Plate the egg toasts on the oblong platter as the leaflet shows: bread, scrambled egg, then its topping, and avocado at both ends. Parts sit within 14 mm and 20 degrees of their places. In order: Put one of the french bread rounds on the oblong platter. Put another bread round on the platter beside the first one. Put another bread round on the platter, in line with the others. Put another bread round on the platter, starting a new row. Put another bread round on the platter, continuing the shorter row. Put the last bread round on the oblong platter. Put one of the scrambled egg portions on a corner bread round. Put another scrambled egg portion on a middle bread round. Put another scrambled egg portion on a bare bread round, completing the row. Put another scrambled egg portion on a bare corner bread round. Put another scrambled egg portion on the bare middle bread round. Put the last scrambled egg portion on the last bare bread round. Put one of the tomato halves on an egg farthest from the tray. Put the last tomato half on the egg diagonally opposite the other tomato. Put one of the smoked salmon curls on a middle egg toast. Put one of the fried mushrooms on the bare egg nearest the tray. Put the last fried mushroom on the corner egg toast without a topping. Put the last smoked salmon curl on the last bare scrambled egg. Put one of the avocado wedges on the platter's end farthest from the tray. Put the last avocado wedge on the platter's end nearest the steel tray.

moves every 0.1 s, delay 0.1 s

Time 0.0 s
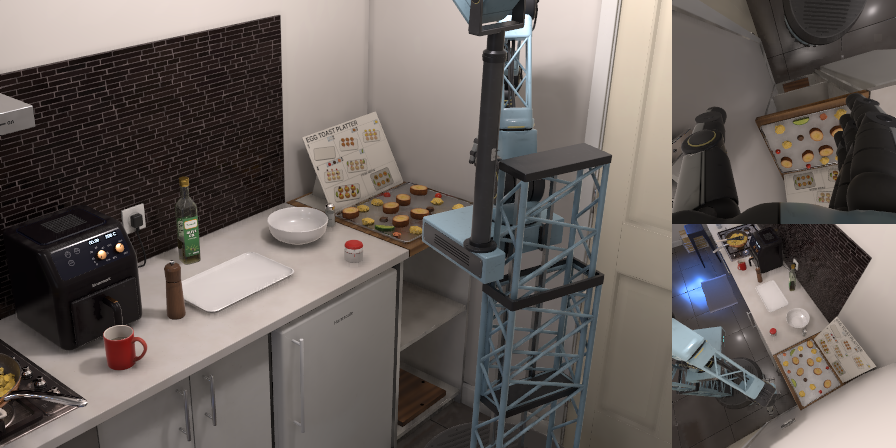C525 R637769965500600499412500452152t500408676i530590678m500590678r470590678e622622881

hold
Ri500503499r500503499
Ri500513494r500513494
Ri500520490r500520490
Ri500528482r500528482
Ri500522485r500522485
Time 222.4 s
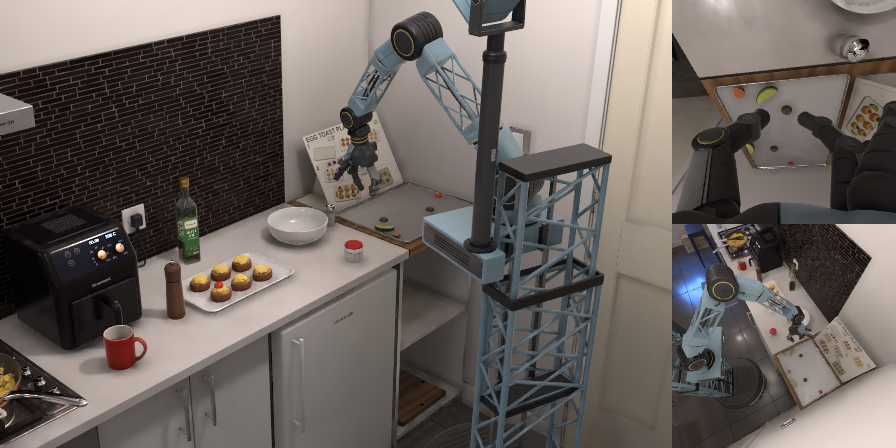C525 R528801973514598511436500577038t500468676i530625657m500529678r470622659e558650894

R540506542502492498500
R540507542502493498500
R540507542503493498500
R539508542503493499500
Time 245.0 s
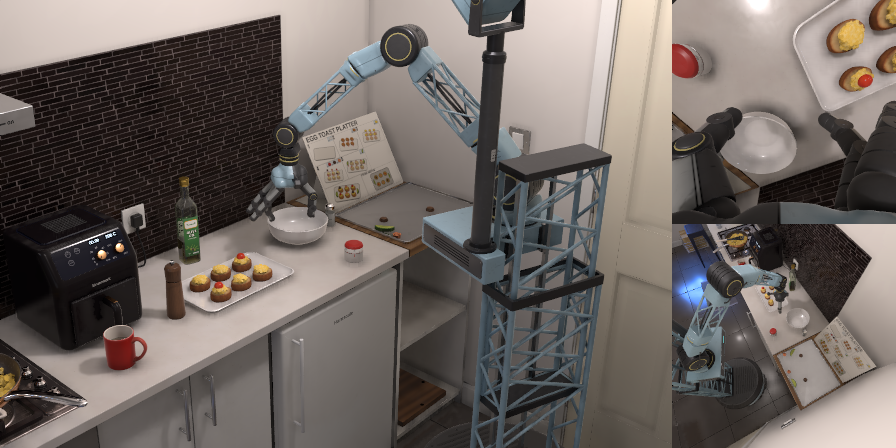C525 R465800916500600500404500472103t500431676i530625657m500557678r470625657e550655891

R543498522500492499500t500509500m500488493
R542498522500492500500t500509500m500489488
R542498521500492500500t500510500m500489485
R542498522500492499500t500510500m500490488
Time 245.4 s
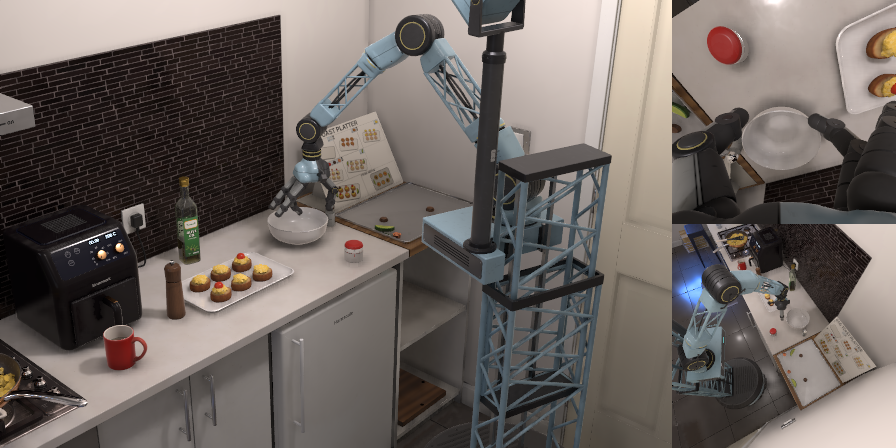C525 R482799925499600500408500461078t500440676i530625657m500541672r470625657e561649896

R543499522500492499500t500510498m500496493
R543500521499492499500t500510493m500497498
R542501521499492499500t500511488
R542501522500492499500t500511484
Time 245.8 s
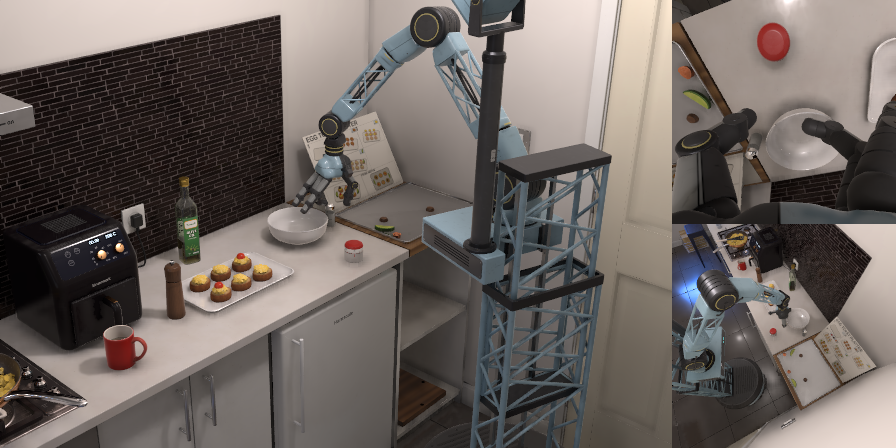C525 R500798934499600500414500450057t500452674i530625657m500533660r470625657e572644900

R542502522500492500500t500511488m500499500
R542503522500492500500t500504498i500499501m500497499r500498502
R542505522500492499500t500495505i500500499m500499500r500501500
R541507521500492499500t500497501
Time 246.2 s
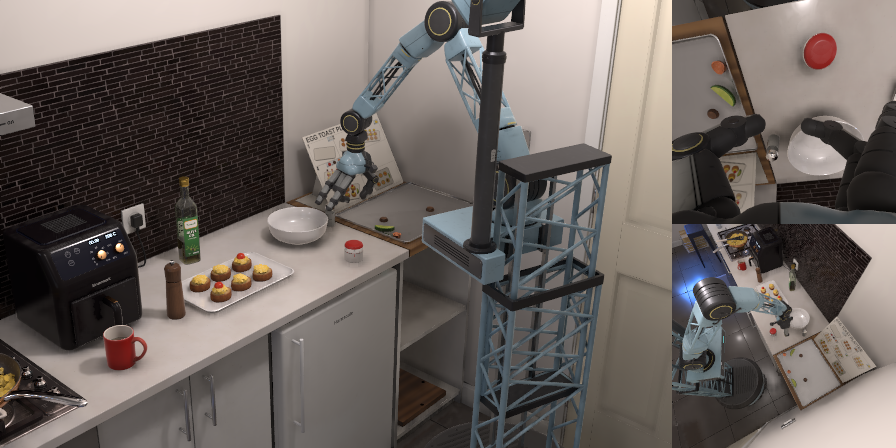C525 R518799943499600500420499440043t500465659i530625657m500531660r470624657e583642905

R541509520500492500500t500502496m500501500
R542510521500492500500t500504496
R542513521500492499500t500501499i500503498m500498499r500498501
R540515521500492499500t500501499i500505496m500501500r500500499
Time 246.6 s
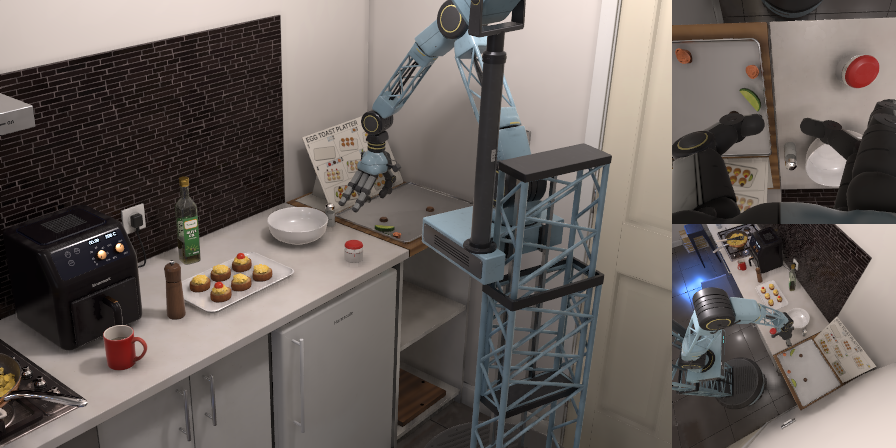C525 R535803951499600500428499430044t500464659i530620661m500531660r470624657e593642910

R539516520501492500500t500499500m500499500r500501499
R539517520501492500500t500500499i500500499m500499500r500502498
R539519519500492500500i500497502r500501499
R538522519500492499500i500497502r500499500
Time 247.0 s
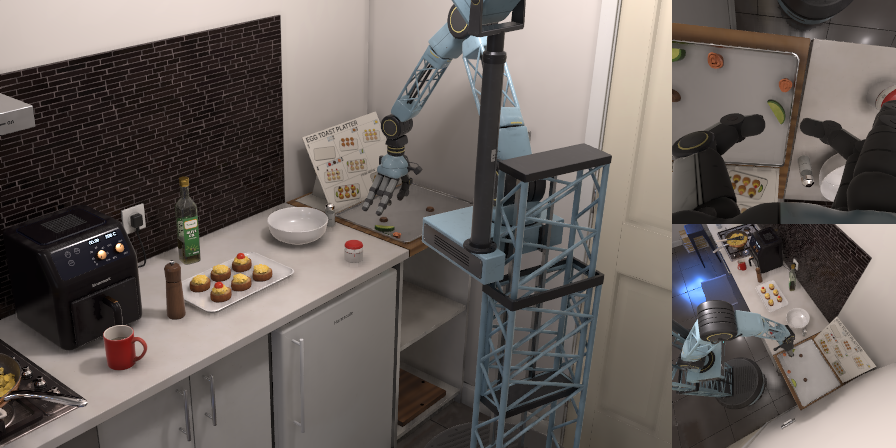C525 R551809960500600500437500422043t500464659i530623659m500530660r470620661e601644917

R537523519500493499500i500499500
R536523518501494500500t500501499r500501499
R533523517501495500500t500501500i500510492m500502501r500509492e512513518
R531523515500495500500t500499500m500501500e510514517
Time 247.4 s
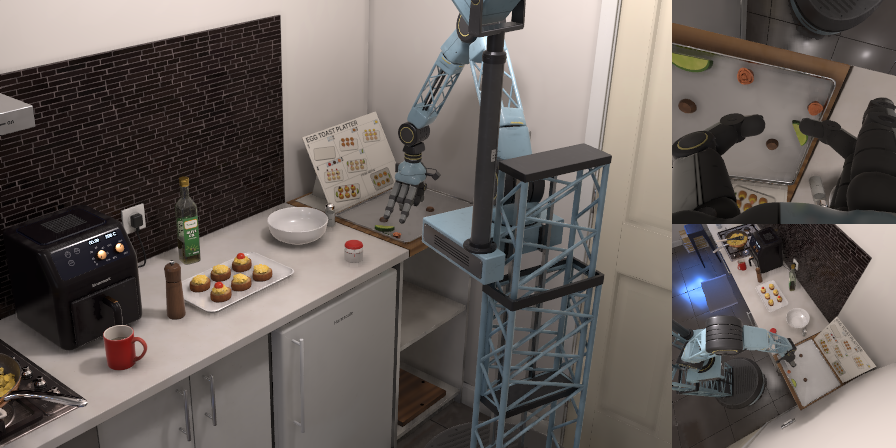C525 R567819968500600500446500416042t500464658i530614666m500529660r470615665e609650926

R526522513500496500500t500500501i500508493m500499500r500507494e509514516
R522520512501498500500i500502498r500503498e508514515
R518518509501499500500i500499501r500501499
R513517506r500500499
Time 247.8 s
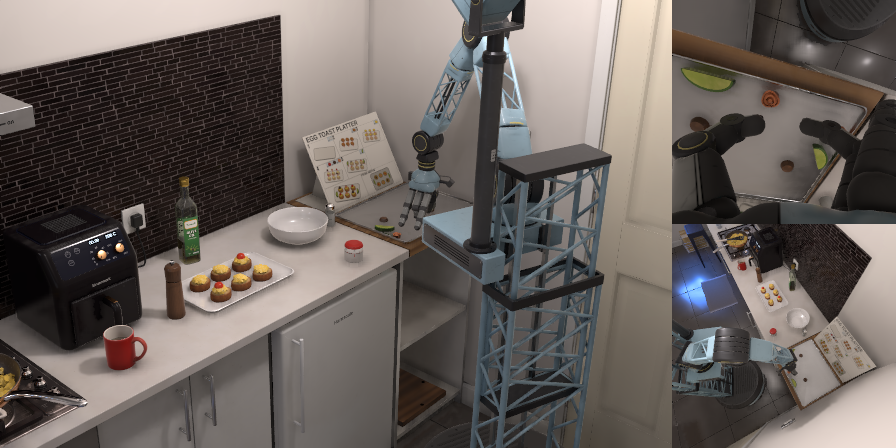C525 R578828973500600500451499413042t500464658i530619662m500529660r470619662e613656934

R508515504500499499500t500501499i500506495m500503500r500503497
R505511502t500502499m500502500r500506495
Ri500505496m500502500
hold
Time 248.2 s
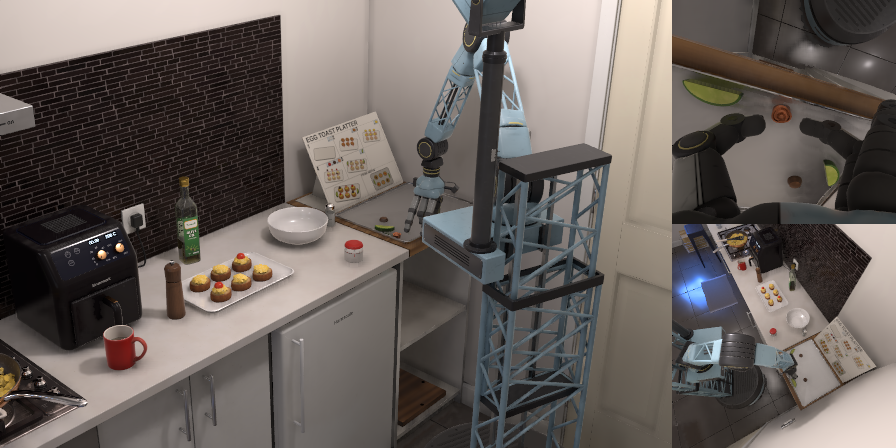C525 R582834975500600499452500412042t500465658i530622659m500531660r470622659e614660938

hold
hold
R500501501
R501502502
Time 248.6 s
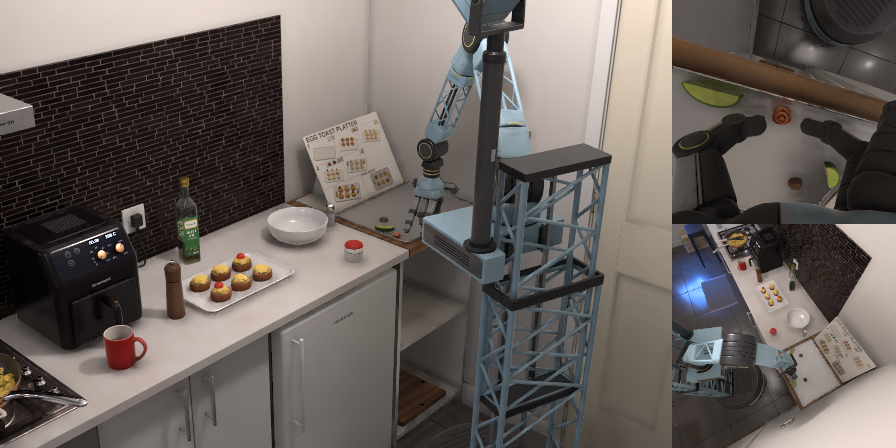C525 R582834975500600500452500412042t500466658i530625657m500531660r470625657e613660938

R502503502
R502504502
R501505502
R500505501
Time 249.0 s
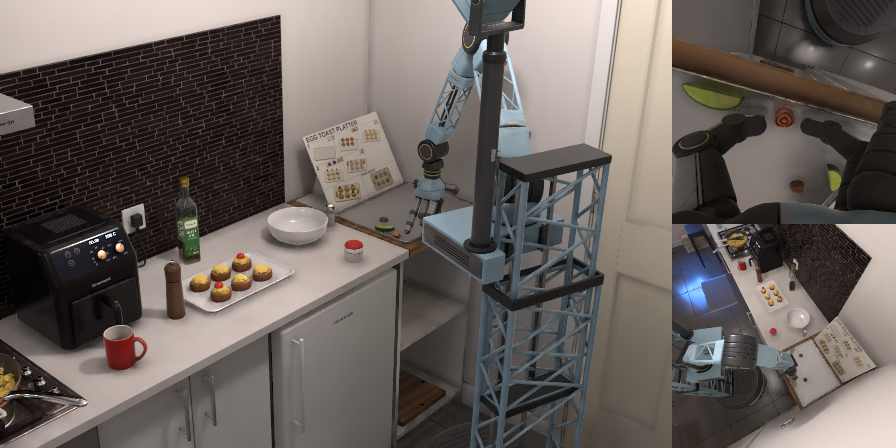C525 R583836976500600500452500412042t500466658i530625657m500531660r470625657e614661939

R500505500
R500505500
R500505500
R500505500
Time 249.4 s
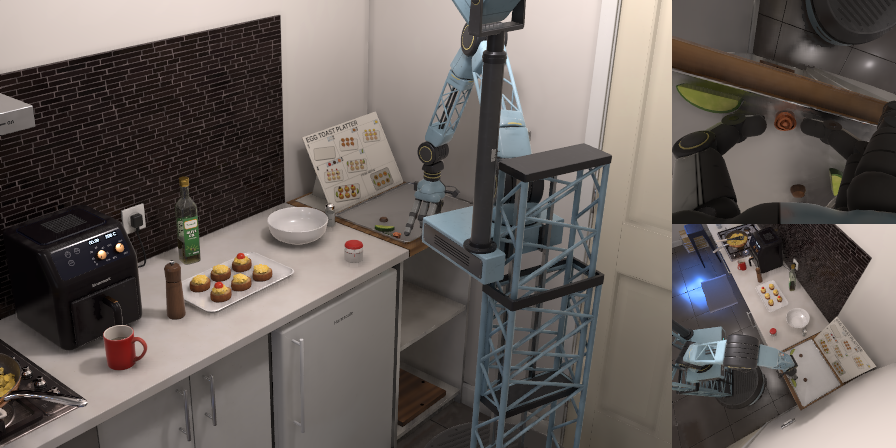C525 R583838976500600500452500412042t500466658i530625657m500531660r470625657e613663940

R500504500
R500503500
R500500500
hold
hold
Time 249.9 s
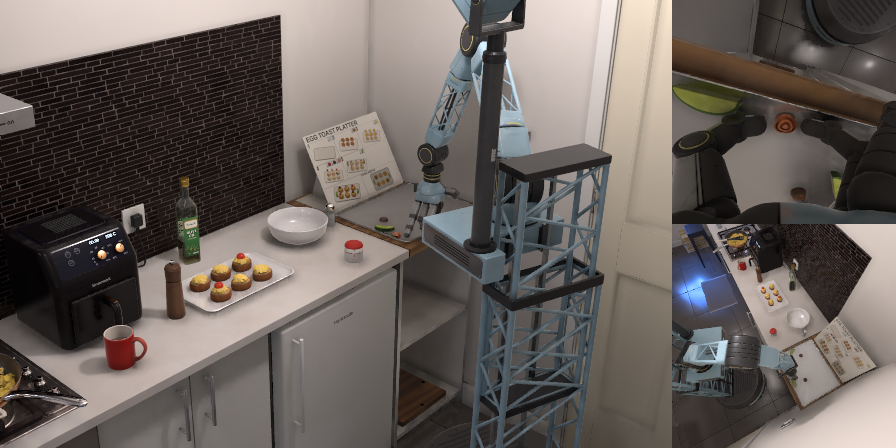C525 R583839976500600500452500412042t500466658i530625657m500531660r470625657e612664941

hold
Rm500501501
hold
Rt500503500m500499501
Rt500506500m500496500
Rm500495500
Rm500495500
Rt500503500m500495500
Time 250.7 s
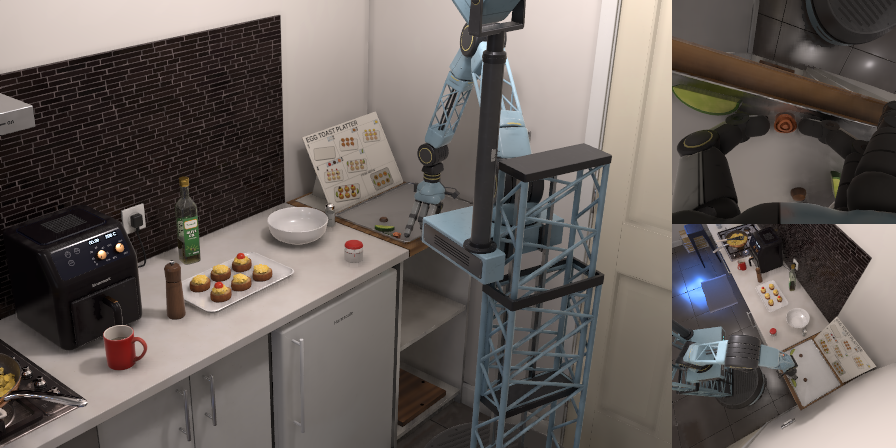C525 R582839976500600500452500412033t500471658i530625657m500527660r470625657e612664941

Rm500496500
Rt500503500m500496500
Rt500503500m500496500
Rt500501500m500499500
Rt500500499i500498502m500498499r500498501
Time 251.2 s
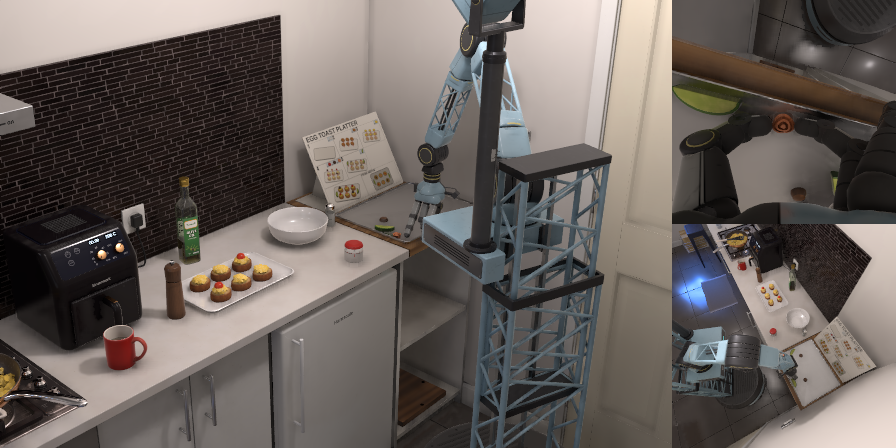C525 R583839976500600500452500412026t500474658i530625657m500523660r470625657e612664941

Rt500500499i500494505m500497499r500495504
Rt500502499i500493506m500496499r500494505
Ri500494505r500492506
Ri500493505r500492506
Rt500503499r500492506
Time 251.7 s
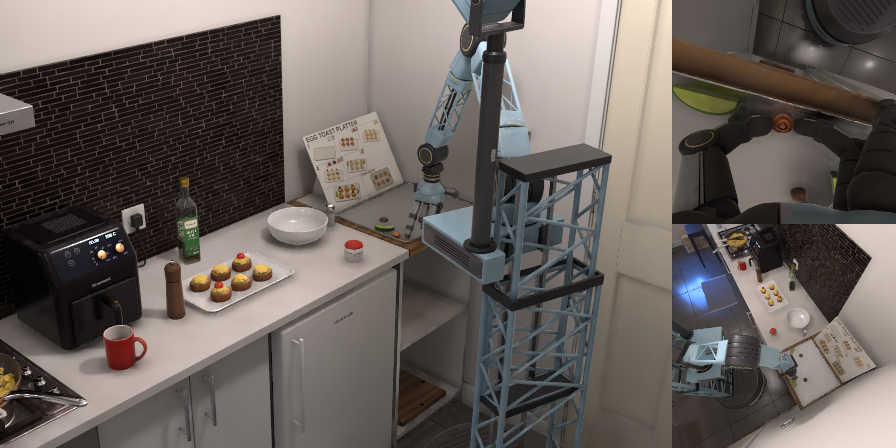C525 R582839976500600500452500412025t500473658i530618662m500522660r470620661e612664941

R501499500i500495504r500492506
R500492500i500494504
R498484498i500495503r500492505
R492475494501500500500i500499501r500494504
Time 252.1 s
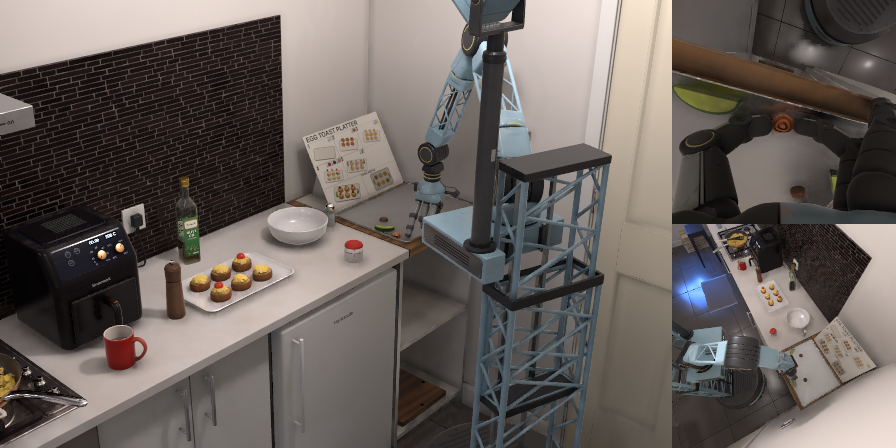C525 R582838976500600499452499412025t500474658i530613667m500522660r470614665e614663940

R485468490i500498501m500496498
R476464483500499500500
R468465476i500501499
R462468472500498500500i500499500
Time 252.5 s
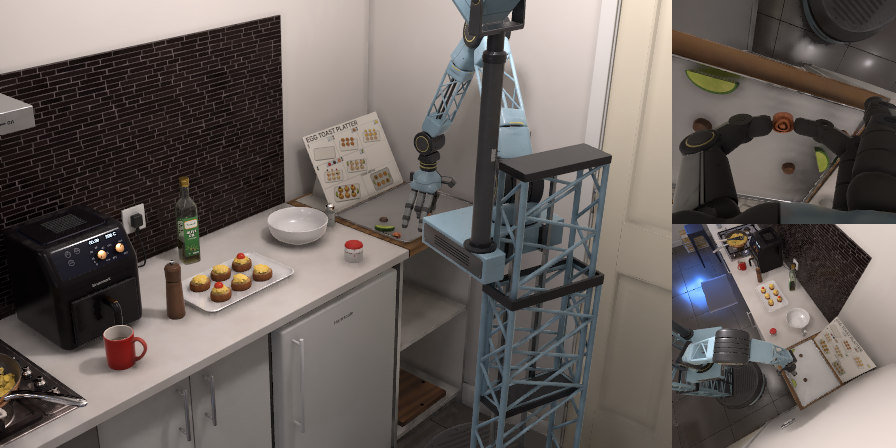C525 R577826972500600500452500412024t500474658i530608670m500521660r470608669e613654932

R459472470500497500500
R457475470499496500500
R456478469499495500500
R455480468499495500500
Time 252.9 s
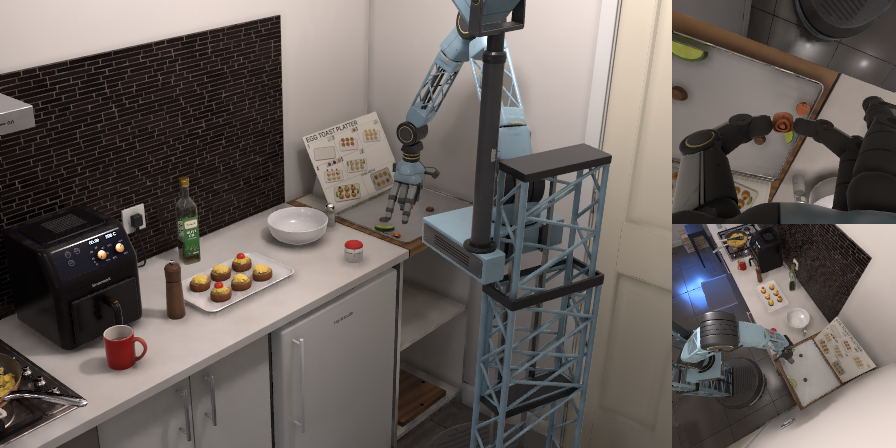C525 R560813960500600501455501410024t500474658i530607670m500521660r470608669e606645921

R455482467499495500500
R455484467499495500500
R455486467500495500500
R454488467500495500500
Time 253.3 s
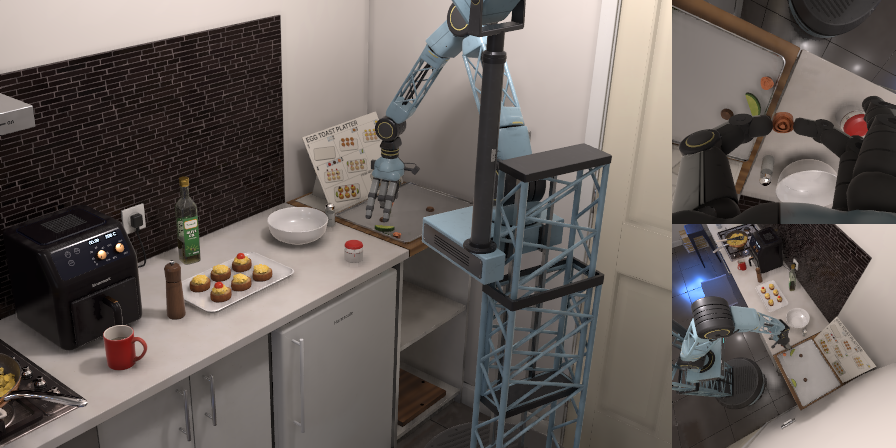C525 R542806947500600500462500407024t500474658i530607670m500521660r470608669e598641913

R453490466500495500500
R453492466499495501500
R453494466499494501500
R454496466500494500500
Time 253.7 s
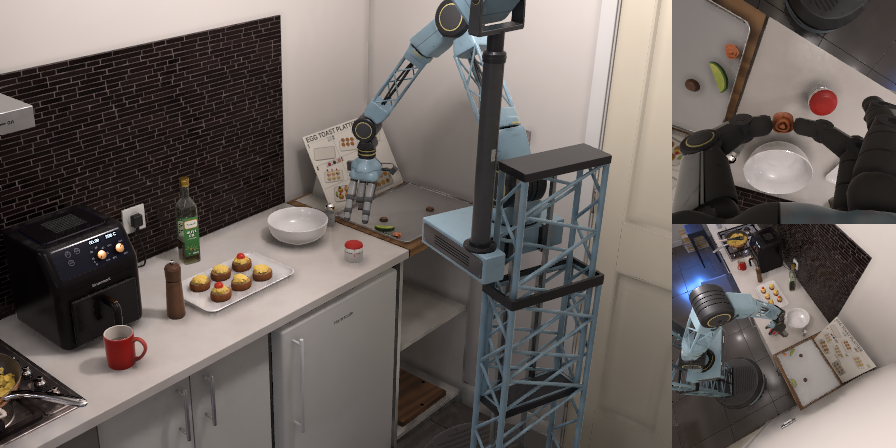C525 R522801933500600500469500405024t500474658i530607670m500521660r470608669e589641907

R453497466500495500500
R453498465500495501500e471507489
R453500466499495501500e470509490
R453502466499495501500e469512491
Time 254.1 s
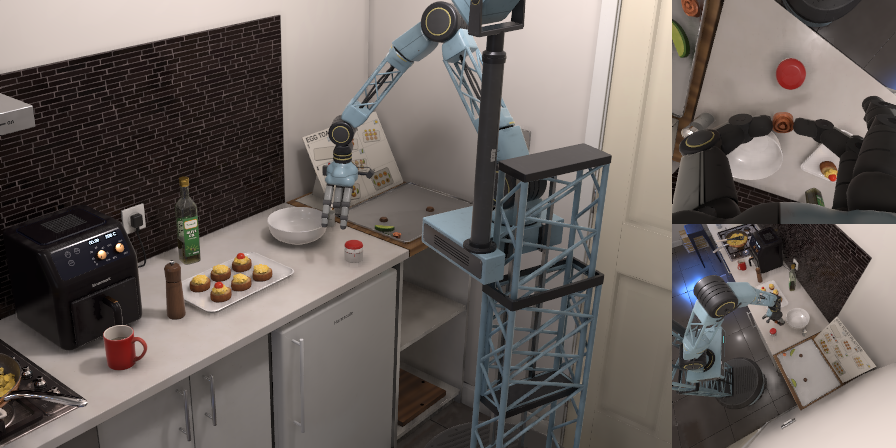C525 R503800918500600500476500403024t500474658i530607670m500521660r470608669e577643903

R453503466500495500500e469514492
R454504466500495500500
R454505466500495501500
R454508466500495501500
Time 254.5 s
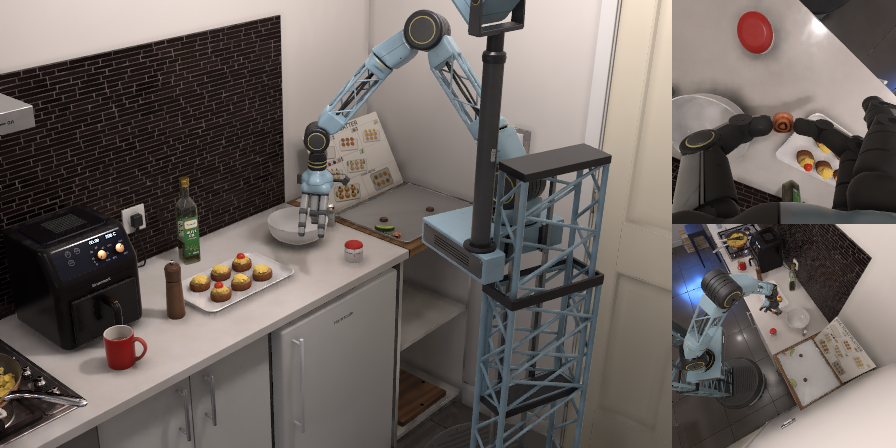C525 R483801904501600500484500401024t500474658i530607670m500521660r470608669e564649899

R454509466500495501500
R454510466500494501500
R454511467500494501500
R455513467500495501500
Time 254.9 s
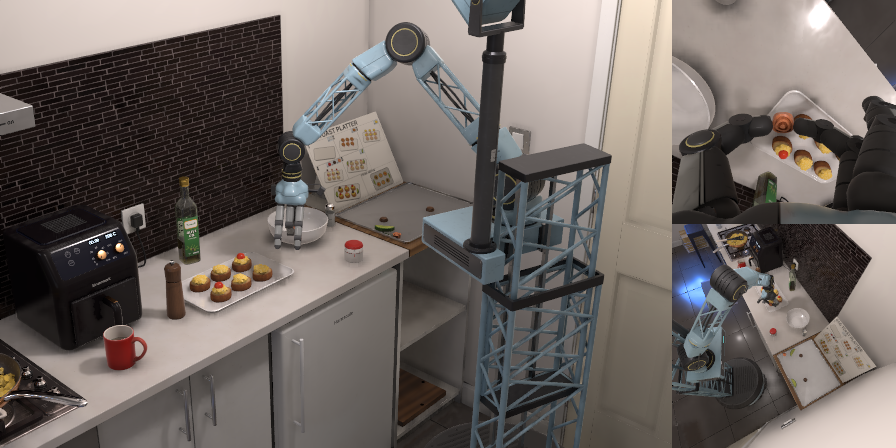C525 R464805890500600500491500400024t500474658i530607670m500521660r470608669e549658895

R455515467500496501500
R456517467500496501500
R457518468500496501500
R460520471501497501500
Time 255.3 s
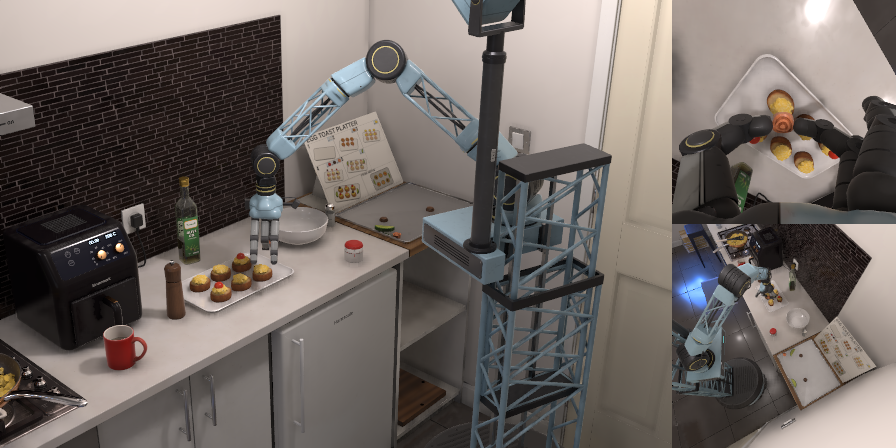C525 R445811876500600499498499400024t500474658i530607670m500521660r470608669e535670890

R465521474501498501500
R473521479500498501500
R480520486
R488518492
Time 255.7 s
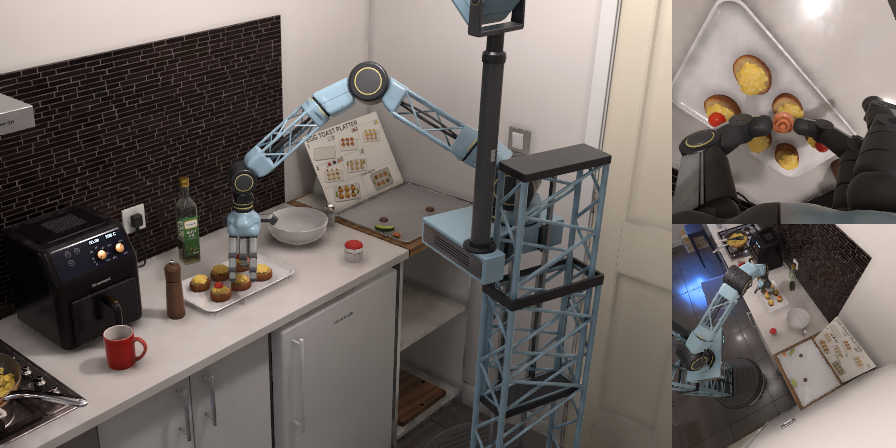C525 R430820865501600500501500400024t500474658i530607670m500521660r470608669e523684883

R494515496
R498508498
hold
hold
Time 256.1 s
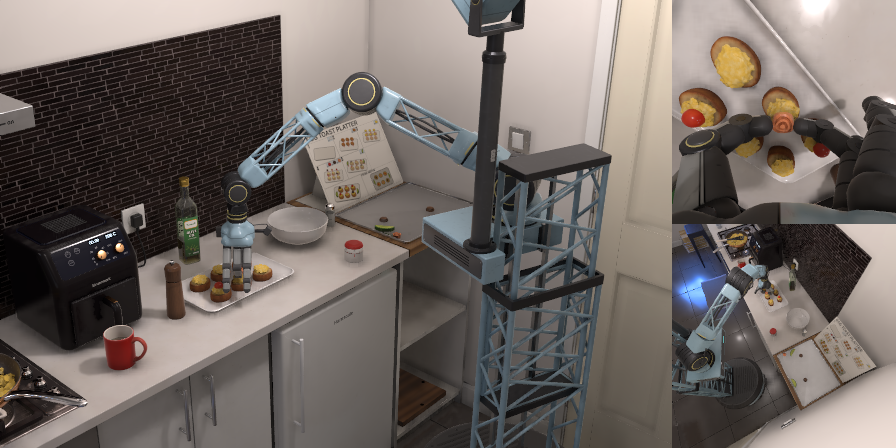C525 R426826863500600500502500400024t500474658i530607670m500521660r470608669e519690881

hold
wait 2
R501499500
hold
hold
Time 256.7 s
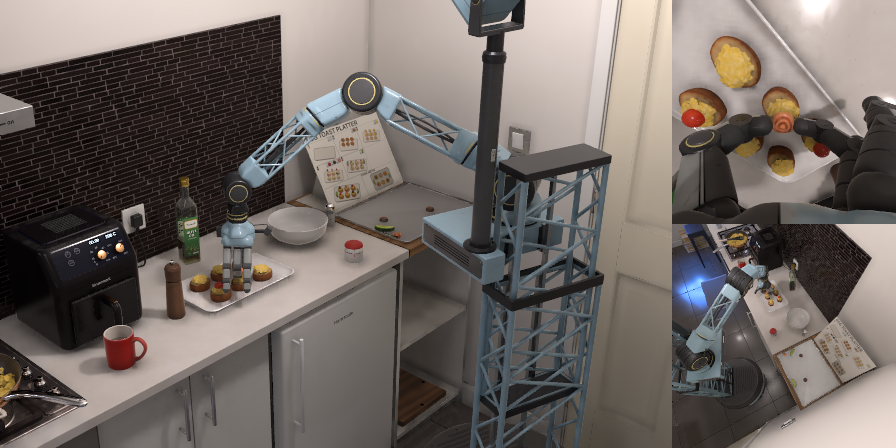C525 R426826863500600500502500400024t500474658i530607670m500521660r470608669e519689881

hold
R500501501
R500502501
R499504500
R499504500
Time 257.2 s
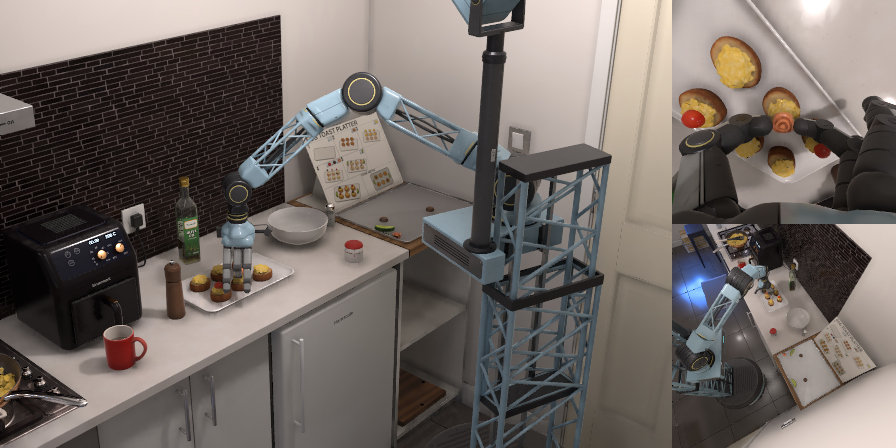C525 R426826863500600500502500400024t500474658i530607670m500521660r470608669e519689881

R500504500
R500503500
R501504500
R500503500
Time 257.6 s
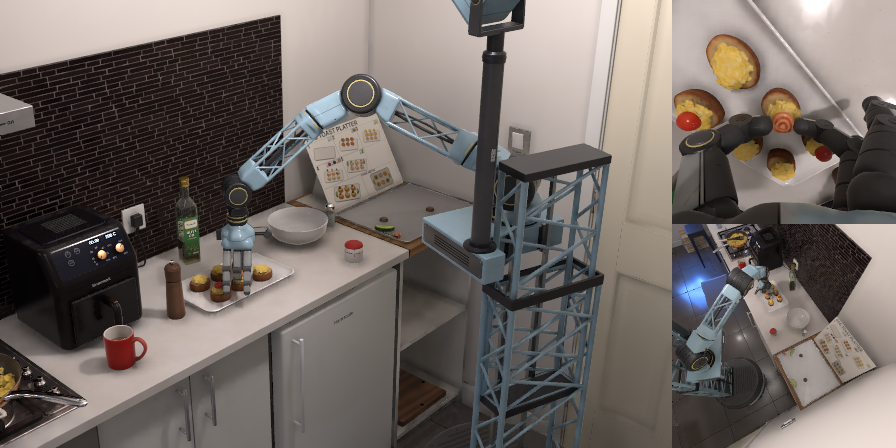C525 R426828863500600500502500400024t500474658i530607670m500521660r470608669e518691881

R500502500
hold
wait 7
R501499501t500501500m500498500
Rt500500501m500499500
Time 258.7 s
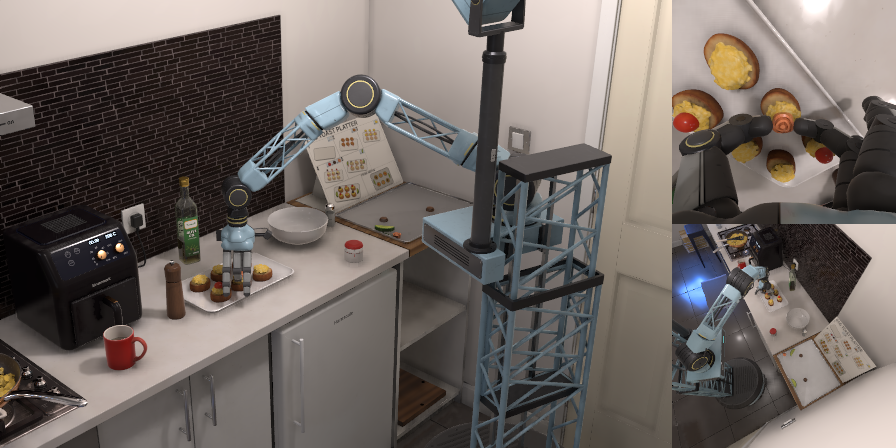C525 R426829863500600500502500400024t500474658i530607670m500521660r470608669e518691881

R500499500t500499500m500501500
hold
Rt500498499m500501499
Rm500501500
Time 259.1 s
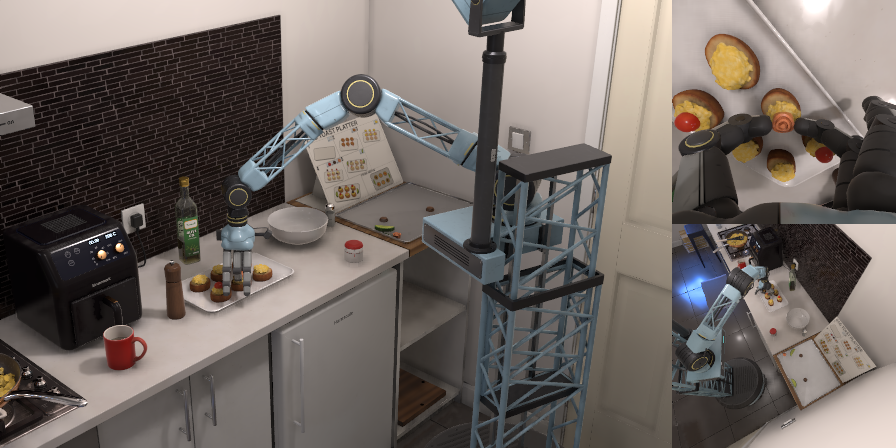C525 R426829863500600500502500400026t500473658i530607670m500523660r470608669e518691881

Rt500496500m500503500
Rt500497500
R501499500t500499500i500506496r500505497
R501493501t500497500i500511492m500505500r500511493
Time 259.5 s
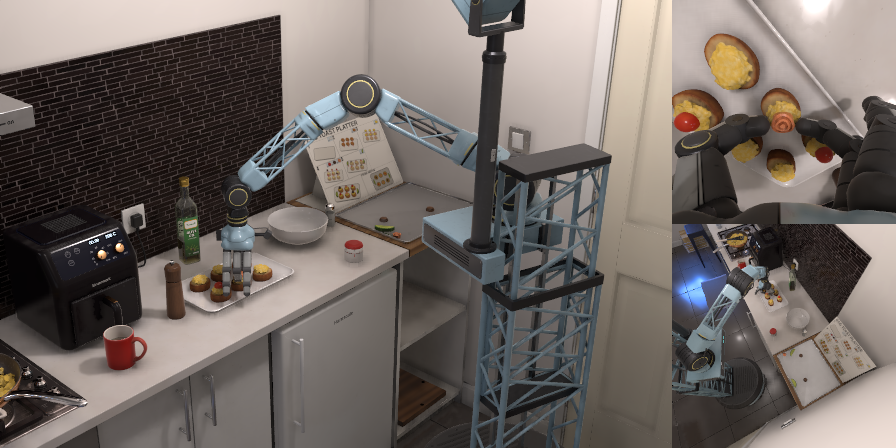C525 R426829863500600500502500400032t500470657i530607670m500525660r470608669e518691881

R502484502t500495500i500512491m500507500r500513491
R507475507t500496500i500510493r500510492
R515470513t500497501r500506494
R525471522500501499500i500505497r500504496
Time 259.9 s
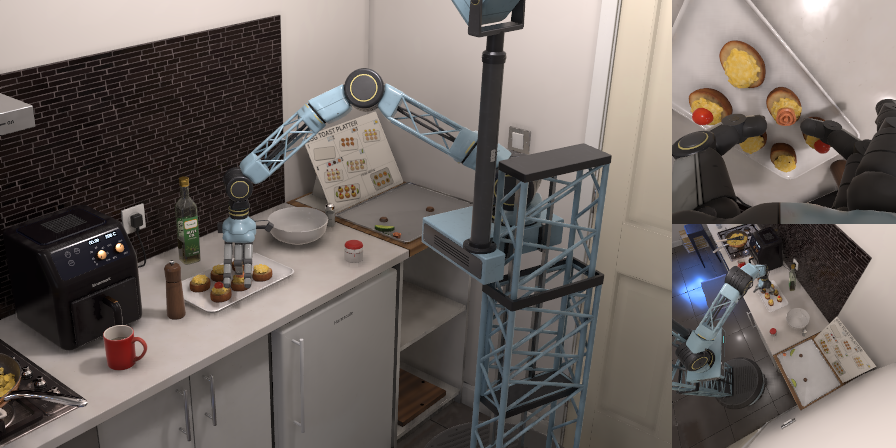C525 R428821865499600500502500400042t500466657i530620660m500532660r470621661e521687882

R533474530i500503497r500503497
R538481536500501499500r500503497
R541485538500502500500i500502498
R542489539i500503497r500503497
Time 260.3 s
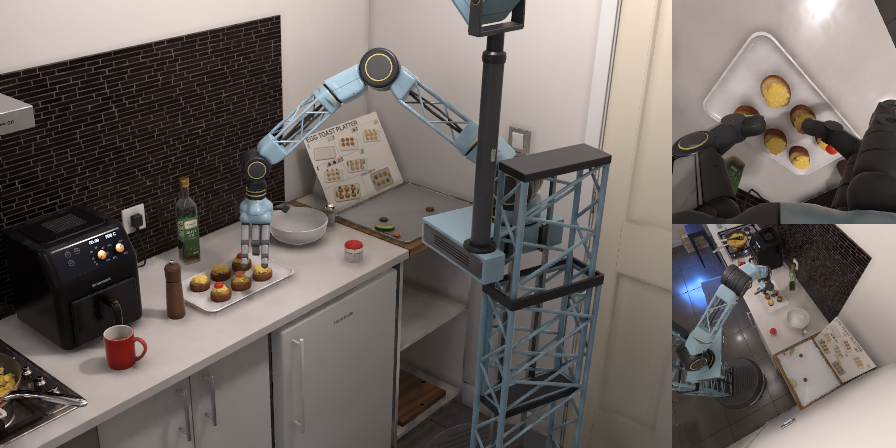C525 R442812878500600500500500400044t500465658i530620661m500532660r470619662e532674889

R542491539500502499500i500503497r500507494
R542492539500503499500i500505496
R542493539500504499500i500503497
R542493539500503499500r500503497
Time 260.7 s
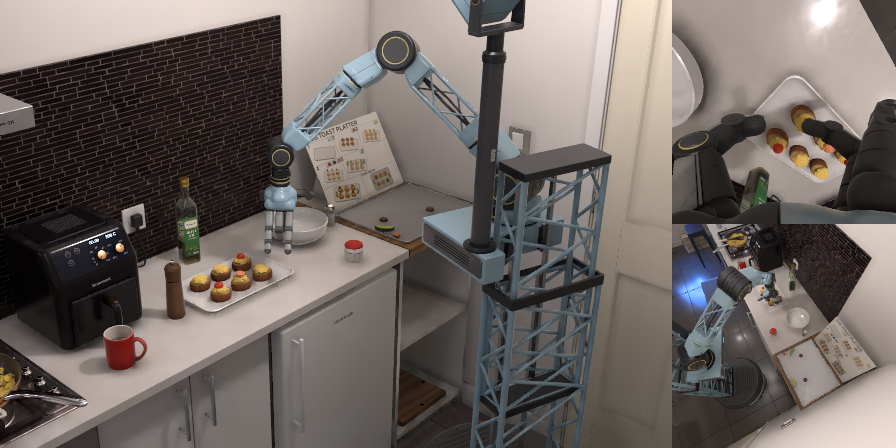C525 R459808894499600500497500400044t500465658i530621661m500532660r470623659e545663897

R542494539499503499500i500504496
R542495539499503499500i500503497
R542495539500503499500i500503497
R542496539500503499500i500503497
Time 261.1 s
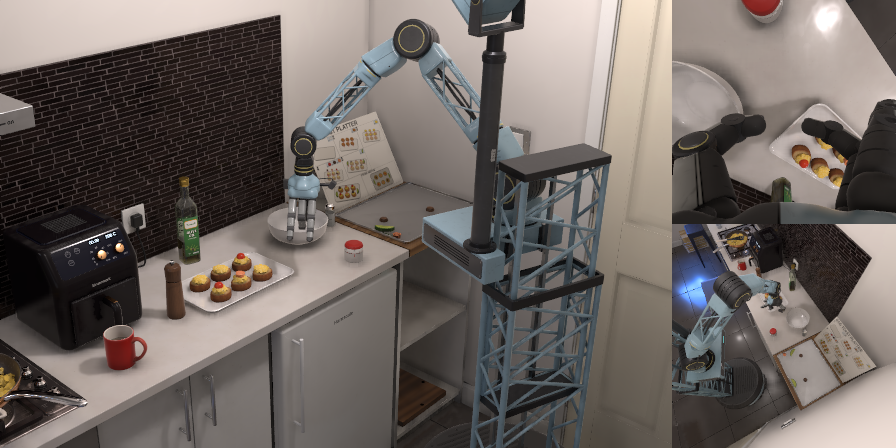C525 R477805910500600500492500400044t500465658i530620661m500532660r470624657e558656904

R542497539500503500500i500503497
R542498539500504500500i500506495
R542498539
R542499539500503499500
